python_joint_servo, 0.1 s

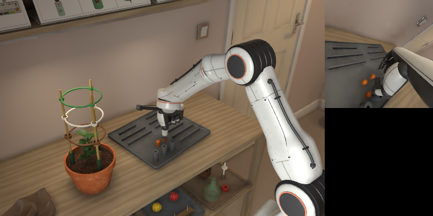R joints 8 34 100 -73 33 86, 724 -173 57, 4 -5 -100, 66 -75 6, 23, tips 23 35 155, 24 97 157, 9 62 105, -14 57 94, -30 55 84. Torso joints 526. Camera -91 653 887, 61 -60 -52, -70 -71 1
arm.servo_j([0.137, 0.598, 1.742, -1.269, 0.568, 1.504])
arm.gripper.move(0.023)
arm.move_thumb(0.023, 0.035, 0.155)
arm.move_index(0.024, 0.097, 0.157)
arm.move_middle(0.009, 0.062, 0.105)
arm.move_ring(-0.014, 0.057, 0.094)
arm.move_little(-0.030, 0.055, 0.084)
torso.move(0.526)

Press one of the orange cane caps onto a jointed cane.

arm.servo_j([0.136, 0.616, 1.747, -1.327, 0.560, 1.569])
arm.move_middle(0.009, 0.062, 0.106)
arm.move_ring(-0.015, 0.058, 0.093)
arm.move_little(-0.030, 0.056, 0.084)
